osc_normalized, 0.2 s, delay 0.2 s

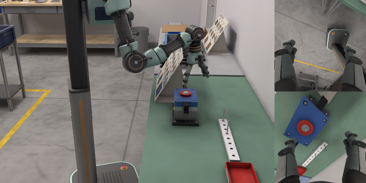R 450 -307 197, 9 1 -100, 92 38 9, 126, tips 0 -75 146, 12 74 147, -12 74 147. L 253 369 163, 0 0 -100, 0 -100 0, 126, tips 0 75 145, 12 -74 147, -12 -74 147. Base. Camera -177 -1666 783, 21 89 -40, 97 -24 -2

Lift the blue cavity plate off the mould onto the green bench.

[-0.083, -0.008, -0.023, 0.007, 0.015, -0.217, -1.00, 0.000, 0.000, 0.000, 0.000, 0.000, 0.000, 0.000, 0.000, 0.000, 0.000, 0.000, 0.000, 0.000, 0.000, 0.000, -1.00, 0.000, 0.000, 0.000, 0.000, 0.000, 0.000, 0.000, 0.000, 0.000, 0.000, 0.000, 0.000]
